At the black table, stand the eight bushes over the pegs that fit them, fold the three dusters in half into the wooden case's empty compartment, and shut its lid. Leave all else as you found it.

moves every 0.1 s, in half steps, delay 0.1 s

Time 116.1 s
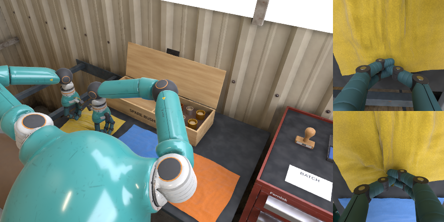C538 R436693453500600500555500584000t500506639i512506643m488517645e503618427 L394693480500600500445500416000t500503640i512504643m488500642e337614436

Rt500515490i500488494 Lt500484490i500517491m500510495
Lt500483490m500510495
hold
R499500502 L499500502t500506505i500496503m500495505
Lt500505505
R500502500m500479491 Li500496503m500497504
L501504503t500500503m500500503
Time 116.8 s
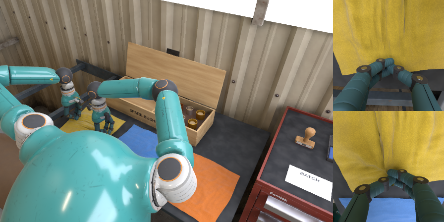C538 R436693453500600500555500584000t500506639i512506643m488517645e503618427 L393693480500600500445500416000t500505644i512502645m488498645e337614436

Lt500499502m500501502
Rt500514490 Lt500507502i500486501m500490502
Rt500501498i500498499m500488496 L501504503t500518501i500477500m500480501
Rt500479505i500514503m500504500 L501502503t500526500i500468499m500467500
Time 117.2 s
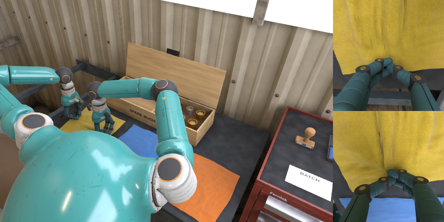C538 R436693453500600500555500584000t500506639i512506643m488517645e503618427 L394693480500600500445500416000t500507644i512494646m488495645e337614436

Rt500466507i500522504m500513501 L500496500t500534500i500465498m500465499
Rt500465507i500525504m500516501 L499490497500498500500t500528498i500471497m500469498
Rt500473503i500519502m500517501 L500488493501496498500t500514499i500491500m500485499
Rt500484501i500514501m500514501 L499490490501494498500t500497501i500504502m500503501
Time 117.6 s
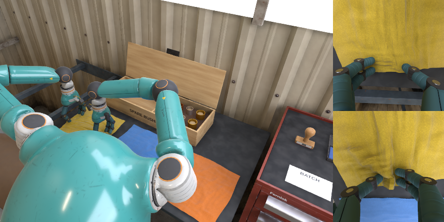C538 R436693452500600500555500584036t500474645i512526646m488527646e503618427 L394691479500600500447500415064t500541644i512461644m488460644e337614435

Rt500489500i500511501m500511501 L499494487500492500500t500490502i500510503m500510502
Ri500509501 L500496486500490500500m500510502
Rt500498500i500508501 L500500486500492500500m500506501
Rt500508499i500496500m500497500 L499502490500494500500t500498500
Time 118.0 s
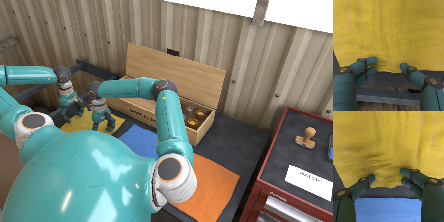C538 R435693452500600500555500584053t500463645i512532646m488534646e503618427 L393690476500600500452500412045t500531646i512470647m488469647e335613433

Rt500521495i500485497m500486498 L500502493500496500500t500499500i500501500m500502500
Rt500503500i500499500m500497500 L500502493500496500500
Rt500506499i500493499m500493499
Rt500491503i500507502m500503502 L499502497
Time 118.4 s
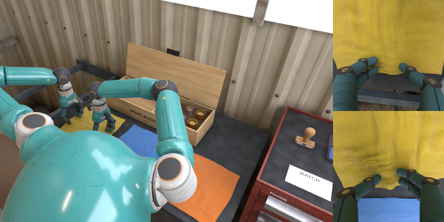C538 R436693453501600500555500584037t500473644i512526645m488528645e503618427 L393690474500600500454501411043t500531646i512470647m488471647e335613432

Ri500506501m500504501
Rt500494501m500504501
Ri500505501m500504501
Ri500505501
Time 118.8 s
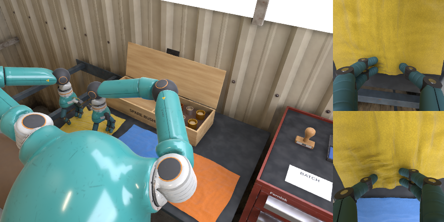C538 R436693452501600500555500584044t500468645i512529646m488530646e503618427 L393691474500600500454500411043t500530646i512470647m488471647e335613432

hold
Rm500504501
hold
Ri500505501
Ri500502500m500502501
R502498504t500509498i500494499m500494499
R502494504t500517495i500487497m500488497
R501488503t500522494i500483496m500483496
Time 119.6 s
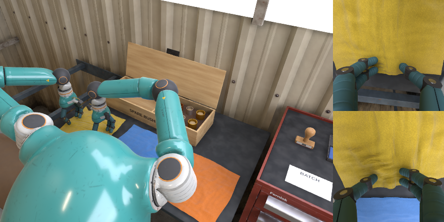C538 R436692453501600500555500584034t500475644i512526646m488526646e503618427 L393691474500600500454500411043t500530646i512470647m488471647e335613432

R499484504500498500500t500495502i500503501m500503501
R501488506500496500500
R502496504
hold
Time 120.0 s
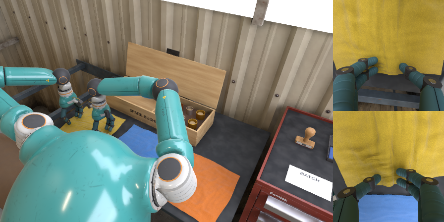C538 R436690453501600500553500585038t500472645i512527646m488527646e504617427 L393691474500600500454500411043t500530646i512470647m488471647e335613432

hold
hold
R500504500 L500504500
R500508500 L500508500
R500510500 L500508500
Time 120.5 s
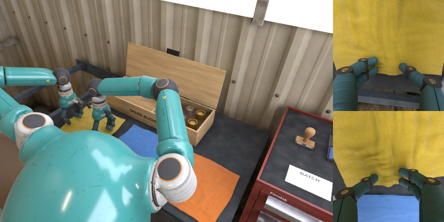C538 R436691453500600500553500585041t500470646i512528646m488529647e504618427 L393691474500600500454500411043t500530646i512470647m488471647e335613432

R500508500 L500508500
R500508500 L500508500
R500508500 L500508500
R500510500 L500508500
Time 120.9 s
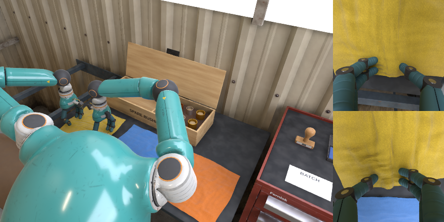C538 R436692453500600500553500585041t500470646i512528646m488529647e503619427 L393692474500600500454500411043t500531646i512471647m488471647e335614432

R500510500
R500510500
R498510499 Lt500499500i500501500
Ri500502501
Rm500501501
hold
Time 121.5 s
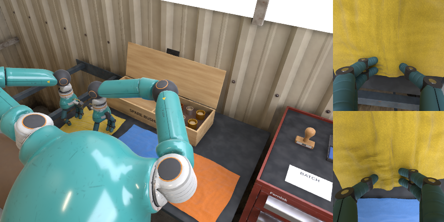C538 R436693454501600501553499585041t500470646i512528646m488528646e503619427 L393692474500600500454501411043t500530645i512471647m488471647e335614432

R500508500i500502501m500502501
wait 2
R500500500i500503501
R500498500
R501494503m500502501
R501488506500496500500i500501500m500501501
R501490510500492500500i500499500m500499500 Lt500498500
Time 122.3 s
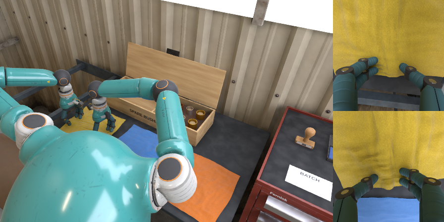C538 R436692454501600500553500585043t500470646i512530647m488530647e504618427 L393692474500600500454500411043t500531645i512471647m488471646e335614432

R501496513502492501500
R501504513502492501500 Li500502500
R502506511501494498500
R501508506
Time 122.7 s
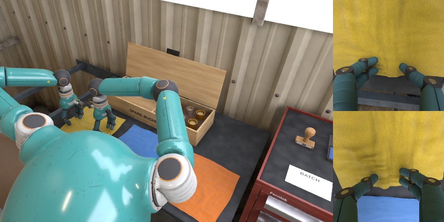C538 R437691456500600501548499588042t500470646i512530647m488529647e503619427 L393692474500600500454500411043t500531646i512471647m488471646e335614432

R499508502
hold
hold
hold
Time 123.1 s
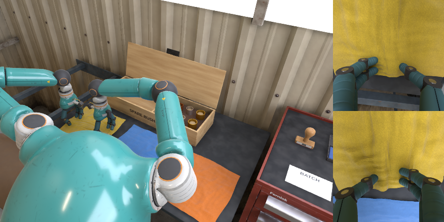C538 R437692456501600501547499588042t500470646i512529647m488529647e503620427 L393692474500600500454500411043t500531646i512471647m488471646e335614432

R502502501
R502506501
R500508500 Lt500497500
R500510500
R500512500 Lm500500501
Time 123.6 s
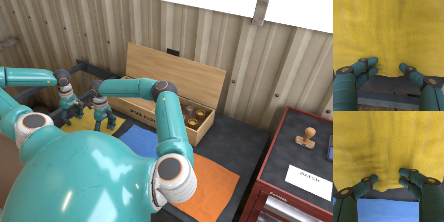C538 R437693457501600502547498588042t500470646i512529647m488529647e503620427 L393692474500600500454500411042t500530646i512471647m488471647e335614432

hold
R500510500
hold
R500508500
Lm500501500
hold
Rm500501500
hold
R500510500
Lt500498499i500500499
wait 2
Rt500508500i500492500m500492500 Lt500491500i500508500m500509500
R500508500t500512500i500488500m500488500 Lt500489500i500511501m500512500
Lt500495500m500509500
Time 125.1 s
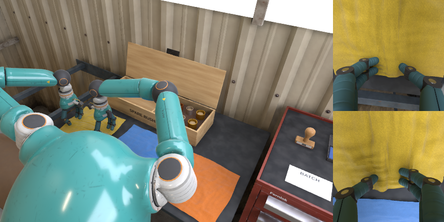C538 R437693457501600502548498588036t500474646i512528647m488525647e503620427 L393692474500600501454501411035t500526646i512477646m488472647e335614432

Rt500503499i500496499m500498500 Lt500497499i500501500m500505499
Rt500507498i500490498m500495499 Lt500492498i500504499m500510498
R496508495497498501500t500511495i500486496m500492497 Lt500487496i500507497m500513497
Rt500513496i500484497m500490497 L498506496t500486496i500508497m500515497
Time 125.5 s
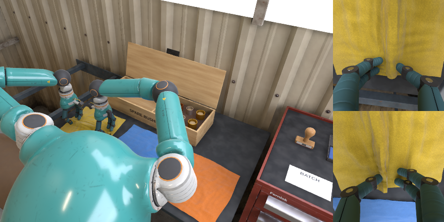C538 R437693457501600502547497588020t500484644i512524646m488517646e503620427 L394692475501600501454502411022t500518644i512483646m488475647e335614432

Ri500486497 Li500507498m500514497
Rt500505499m500495499 Lt500494499i500505499m500511498
Rt500504499i500492498m500496499 L498504499t500496499i500504499m500508498
Ri500494499 Lt500496499i500504499
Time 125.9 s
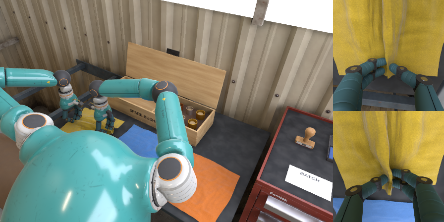C538 R437693457501600501547498588001t500492641i512511644m488509644e503620427 L393693474501600501454501411003t500509641i512490644m488487645e335614432

R501504498t500502500i500496500m500498500 Li500504500m500506499
Rt500499501i500499501m500500501 Lt500498500i500502500
R499504497t500498502i500501501m500501501 Lt500500501m500503500
Rt500497502i500501501m500502501 Lt500502502i500500501m500502500
Rt500496502i500502501m500502501 Lt500503502i500499501m500501500
Ri500502502m500503502 Lt500504502i500498501m500500501
Rt500497502 Lt500504502i500498501
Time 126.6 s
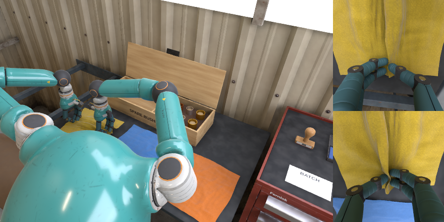C538 R437693457501600501547498588003t500490643i512510644m488510644e503620427 L393693475501600501454501411002t500509643i512491645m488489645e335614432

Ri500503502 Li500497501m500499501
Rt500498501 Lt500503501
Ri500502501 Lt500503501i500498501
Li500498501m500498501
R501504498 L498502499
R501500498 L498498499
R500496500 L500494500
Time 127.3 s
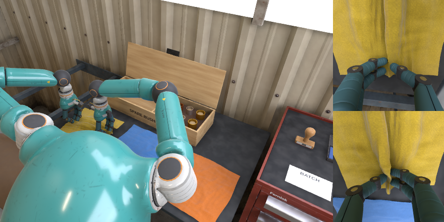C538 R436693456501600501547499588006t500488644i512512645m488510645e503620427 L393693474500600500454500411007t500512644i512489646m488487646e335614432

R502490501 L502488501t500502501
R500484500 L502484501
R500480500 L500480500
R501478498 L499478502
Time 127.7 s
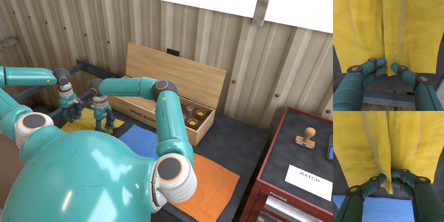C538 R437690456501600501547499588008t500487645i512513646m488512646e503619427 L393690474500600500454500411010t500514645i512488646m488487646e335613432

R501474498500502500500t500498501i500501501m500503501 L501476503500502500500t500502501i500497501m500498501
R499472497t500496501i500503501m500504501 L502472504500504500500i500496501
R500472500499502502500m500503500 L504472505t500502500
R500484500i500502500m500502500 L502484504i500498500m500499500
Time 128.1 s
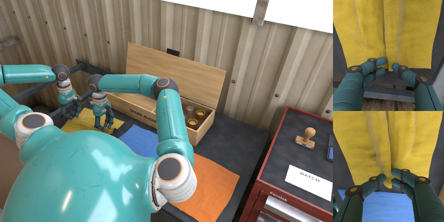C538 R437685456501600501548499588012t500485646i512514647m488514647e504616426 L394684475501600501453501412013t500516646i512486647m488485647e334613431

hold
hold
R500502500t500494500i500506500m500506500 L500502500t500507500i500494500m500493500
R502504501t500491500i500509500m500510500 L498506499t500510500i500490500m500490500
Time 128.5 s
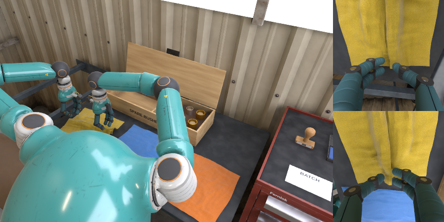C538 R437683456500600501548499588017t500482646i512516647m488516647e504615426 L394683475500600500453501412017t500517645i512484647m488484647e335613431

R501508503 L499510497500498500500i500491500
R501512503501498498500 L499512497t500505500
R501512503 L499512497
R501512503 L499512497
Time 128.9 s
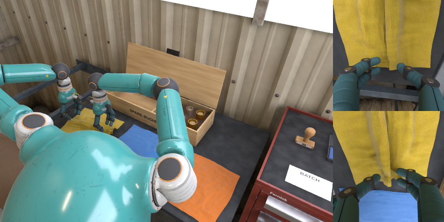C538 R437685457501600501547499588033t500474646i512524647m488525647e504617426 L394685475501600500454501411034t500526645i512475647m488475647e335613431

R501514503 L498514499500498500500
R500516500 L498516499
R500518500 L498518499
R500520500 L500520500
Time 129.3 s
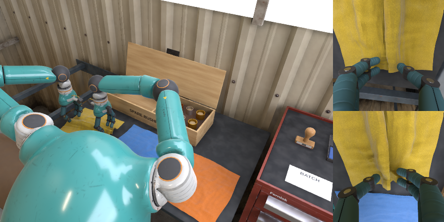C538 R437689457501600501547499588034t500474646i512525647m488525647e504619427 L393689474501600500454501411034t500526645i512475647m488475647e335613431

R500518500 L500518500
R500512500 L500512500
hold
L500502500
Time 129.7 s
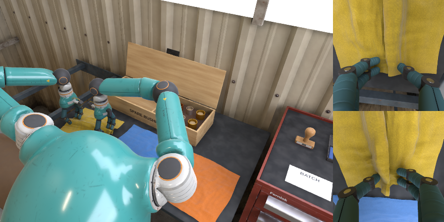C538 R437691457501600501547499588033t500474646i512525647m488525647e504620427 L393691474501600500454501411034t500526645i512475647m488475647e335614432

R500500500
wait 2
R500504500 L500502500
R500506500 L500506500
R500508500 L500508500
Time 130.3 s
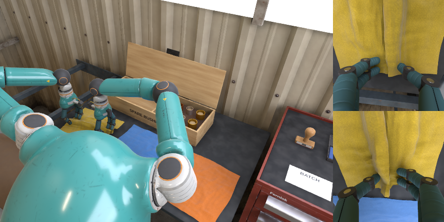C538 R437692457501600501547499588033t500474646i512525647m488525647e504621427 L393692474501600500454501411034t500526645i512475647m488475647e335614432

R500508500 L500506500
R500508500 L500506500
R500510500 L500508500
R500510500500500500500i500501500
R500508500
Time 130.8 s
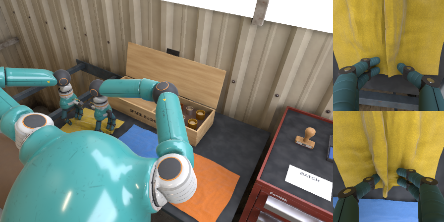C538 R437693457501600502547498588034t500474646i512525647m488525646e503621427 L393692474500600501454501411034t500526645i512475646m488475646e335614432

Rt500499500
L500506500t500500501
Rm500500501
Rt500499500i500501500
hold
hold
Rt500505500i500495500m500496501 Lt500495500i500505500m500505500
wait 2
Rt500505500i500495500m500501500 Lt500500499i500505500m500506500
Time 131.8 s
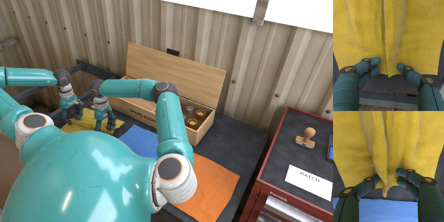C538 R437693457501600502548497588028t500478645i512521647m488524647e503621427 L393692474500600500454500411031t500525646i512478647m488476647e335614432

Rt500505500i500495500 Li500505500m500506500
Rt500505500i500495500 Li500505500
Rt500505500i500495500 Li500505500m500506500
Rt500505500i500495500 Lt500501500i500505500m500501500
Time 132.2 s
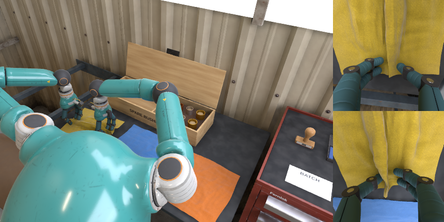C538 R437693457501600502547498588023t500481646i512517647m488525646e503621427 L394692475501600501454501411027t500525645i512483647m488479647e335614432

Rt500506500i500495500 Li500505500
Rt500506499i500494499 Li500505500
R501508503t500507499i500494500m500499500 Li500505500
Rt500507499i500495500m500499500 Li500506500
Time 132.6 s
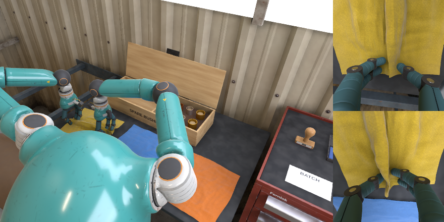C538 R437693457501600501547498588018t500484646i512511646m488526647e503621427 L394692475501600501454502411026t500526645i512487647m488479647e335614432

R502506501t500506499i500495500 Lt500496499i500504498m500504498
Rt500506500i500494500 Lt500491498i500508497m500508498
Rt500506500 L498508496t500487496i500511495m500511496
R500508500t500506500i500499500 Lt500489497m500509498
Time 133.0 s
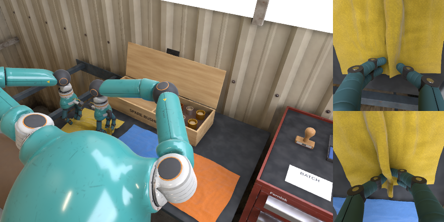C538 R437693457501600502548498588010t500489646i512508647m488525646e504621427 L394693475501600501455501411017t500521644i512490646m488484645e335614432

Rt500507499m500501500 L498506499t500492498i500509497m500507498
R500508500t500508499 Lt500495499i500505499m500505499
Rt500504498i500496498m500499500 L500506500t500496499i500505499
Rt500508496i500492497m500495499 Lt500496499m500504499
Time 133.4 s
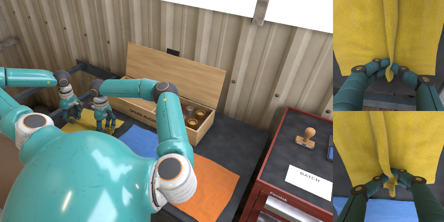C538 R437692457501600501547498588008t500492647i512509648m488526646e504621427 L394693474501600501454501411001t500513642i512498644m488491643e335614433

Rt500512493i500488495m500491498 Li500505499m500504500
Rt500515493i500487495m500489498 L500506500t500496499
L500508500i500506499
Rt500513494 Lt500495499m500502500
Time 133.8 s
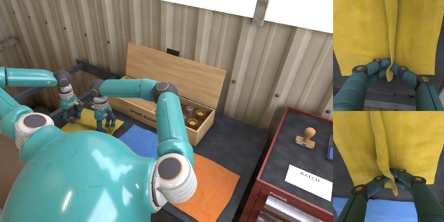C538 R437693457501600502548498588000t500495645i512507647m488518645e504621427 L394693475501600501454501411000t500512642i512498644m488495643e335614433

Ri500487495 L498508499i500506498
R502508501i500486495m500498499 L498506499t500494498i500506498m500502499
Lt500494498i500507498m500502499
Lt500494498m500503499
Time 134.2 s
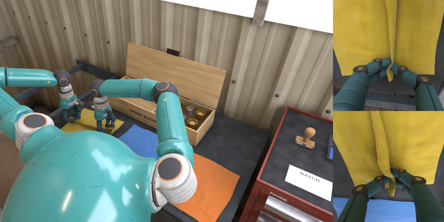C538 R437693457501600502548498588000t500495645i512508647m488515644e504621427 L394693475501600501454501411000t500512643i512499644m488496643e335614433

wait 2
Lt500493497
hold
R500506500 L498504499i500507497
R500502500 L498502499
R500498500t500513494 L498496499t500493498
R502492501 L500490500i500508497
R502484501 L499484502
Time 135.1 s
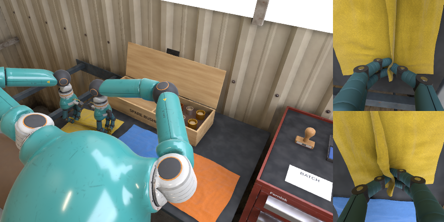C538 R437692457501600501547498588000t500496645i512508648m488515644e504621427 L394692474501600500454500411000t500511643i512499645m488496644e335614432

R502480501m500498500 L499480502m500503499
R501480498t500513494i500485494 L501478503t500493497i500509496
R501478498 L502478504500502500500m500504499
R501476498500502500500t500513493 L502476504500504500500
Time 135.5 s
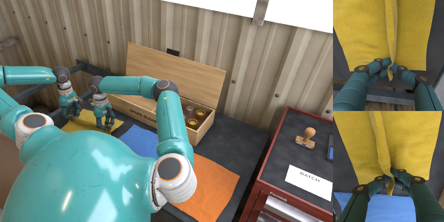C538 R437687457501600501547498588000t500497645i512508648m488515645e504618427 L394687475501600500454501411000t500511643i512499645m488496644e335613432

R501474498m500497499 L502472504500504500500t500492497
R501472498499502502500t500513493i500484493 L502472504499504502500
R501472498497504501500 L503472507499504502500
R503472499 L504472505
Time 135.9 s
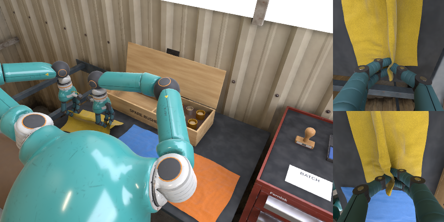C538 R437681457500600501549499587000t500497645i512508648m488515644e505615426 L394681476500600500451500413000t500511643i512499646m488497644e335612432

R501472498 L504470505500504500500
R501472498500502500500 L503470507500504500500
R504472498500504500500 L505472508500504500500
R506470499e503478495 L507472507500504500500
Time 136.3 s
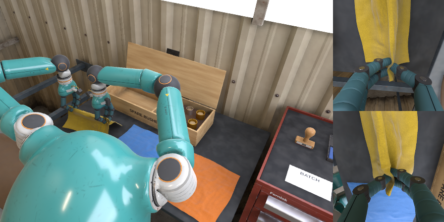C538 R437675456500600501551499586000t500497645i512508648m488515644e505612426 L395675477500600500449500414000t500511643i512499646m488497644e336612432

R507470500497502501500e501478496 L509470508499504502500i500510496
R508470503 L511470509
R509472501500504500500 L512472510500502500500m500504498
R509472501 L512472510500502500500
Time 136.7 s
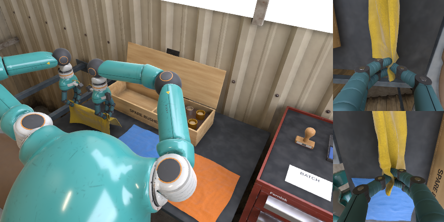C538 R439669457500600500553500585000t500497645i512508648m488515644e506608425 L397669479500600500447500415000t500511644i512499646m488497644e338611435

R509472501500502500500 L512472510500504500500t500491497
R509474501500502500500 L511474509
R507482500 L507482507
R504488501 L506488506t500491496m500505498
